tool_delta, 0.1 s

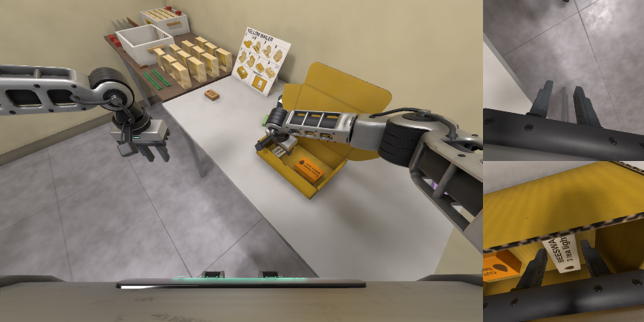R 172 516 437, 31 91 27, -64 -1 77, 54. L -241 379 286, 0 100 0, -100 0 0, 34. Base. Head 0 54. Camera 540, 0 81 58, 100 0 0

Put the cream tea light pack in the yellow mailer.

R500500500500500499500 L500500500 B500500500
